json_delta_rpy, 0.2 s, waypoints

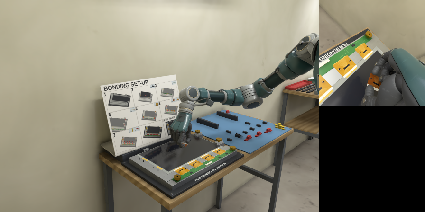R 534 -182 80, -10 4 -99, 55 84 -2, 13, tips 17 26 106, 17 66 108, 6 44 69, -10 41 62, -22 40 56. Base. Camera 693 796 565, -5 -95 -30, -100 5 1

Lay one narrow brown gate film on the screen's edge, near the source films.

{"arm": {"position": {"x": 43.5, "y": 36.3, "z": -0.3}, "rotation": {"roll": -1.1, "pitch": -2.3, "yaw": -6.5}, "grip": 0.11, "thumb": {"thumb_x": -0.1, "thumb_y": 1.6, "thumb_z": -0.9}, "index": {"index_x": 0.2, "index_y": -2.9, "index_z": -1.1}, "middle": {"middle_x": 0.0, "middle_y": 0.0, "middle_z": 0.5}, "ring": {"ring_x": -0.1, "ring_y": -0.4, "ring_z": 0.1}, "little": {"little_x": 0.3, "little_y": -0.5, "little_z": 0.3}}}
